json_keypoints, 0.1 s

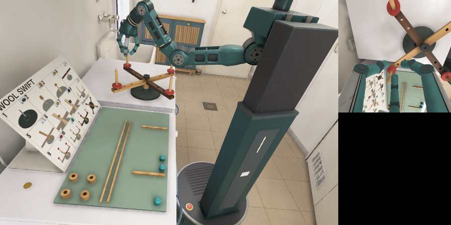R 380 536 249, 5 12 -99, -70 -70 -12, 33, tips 0 -25 153, 22 13 152, -21 12 152. Base. Camera -648 641 621, 76 -29 -58, -27 -96 12
{"arm": {"points": [374.6, 521.9, 367.9, 398.8, 554.7, 252.0, 361.7, 517.6, 245.8], "thumb": [0.0, -24.9, 152.5], "index": [21.7, 12.5, 152.4], "middle": [-21.0, 12.1, 152.3]}, "base": [0.0, 0.0, 0.000]}

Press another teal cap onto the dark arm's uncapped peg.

{"arm": {"points": [321.1, 539.8, 367.3, 341.4, 572.7, 250.6, 307.0, 532.4, 245.4], "thumb": [0.0, -24.5, 152.5], "index": [21.6, 12.4, 152.4], "middle": [-21.6, 11.7, 152.4]}}
